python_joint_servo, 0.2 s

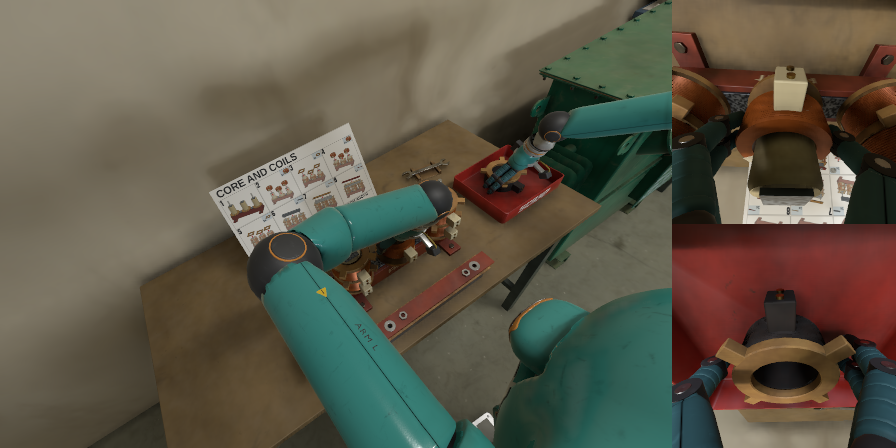R joints 67 83 -73 90 81 -46 -63, 538 -454 30, 33 0 -94, -1 100 -1, 115, tips 0 -65 145, 12 69 146, -12 64 147. L joints 110 34 -94 101 70 -72 6, 503 -9 120, 38 1 -92, 0 100 2, 85, tips 0 53 145, 12 -48 146, -12 -51 146. Torso joints 451. Base. Camera 153 271 755, 60 -22 -77, -52 -84 -16
right.servo_j([1.162, 1.455, -1.282, 1.562, 1.411, -0.806, -1.100])
right.gripper.move(0.115)
right.move_thumb(0.000, -0.065, 0.145)
right.move_index(0.012, 0.069, 0.146)
right.move_middle(-0.012, 0.064, 0.147)
left.servo_j([1.912, 0.596, -1.642, 1.765, 1.227, -1.251, 0.109])
left.gripper.move(0.085)
left.move_thumb(0.000, 0.053, 0.145)
left.move_index(0.012, -0.048, 0.146)
left.move_middle(-0.012, -0.051, 0.146)
torso.move(0.451)
base.move(0.000, 0.000, 0.000)

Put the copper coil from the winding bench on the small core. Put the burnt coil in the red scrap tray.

right.servo_j([1.221, 1.411, -1.281, 1.473, 1.512, -0.951, -1.191])
right.gripper.move(0.113)
right.move_thumb(0.000, -0.066, 0.145)
right.move_index(0.012, 0.064, 0.147)
left.servo_j([1.884, 0.580, -1.658, 1.755, 1.192, -1.235, 0.123])
left.gripper.move(0.070)
left.move_thumb(0.000, 0.013, 0.138)
left.move_index(0.012, -0.016, 0.141)
left.move_middle(-0.012, -0.018, 0.142)
